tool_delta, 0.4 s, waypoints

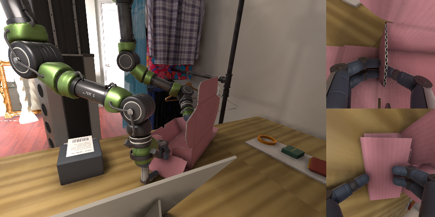R 7 356 447, 41 80 45, 37 -59 72, 41, tips 0 -29 129, 12 28 130, -12 29 130. L 200 358 677, 52 75 -42, -58 -6 -81, 0, tips 0 7 128, 12 -8 129, -12 -8 130. Base. Camera 1174, 1 32 95, 100 -4 0

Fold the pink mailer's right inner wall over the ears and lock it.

R499507496493500499504t500497501i500502501m500500500 L496501503499500500500t500486490i500512492m500511494 B500500500
